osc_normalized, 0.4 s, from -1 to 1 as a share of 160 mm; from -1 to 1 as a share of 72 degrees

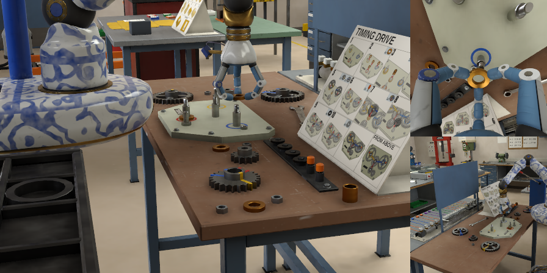R 458 112 88, -1 -1 -100, 95 31 -1, 35, tips 0 -26 132, 22 13 132, -21 12 131. Base. Camera 34 -1404 452, 21 94 -28, 97 -22 -3

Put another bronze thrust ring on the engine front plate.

[-0.002, 0.052, -0.031, 0.000, 0.000, 0.000, 0.72, 0.000, 0.000, 0.000, 0.000, 0.000, 0.000, 0.000, 0.000, 0.000, 0.000, 0.000, 0.000]
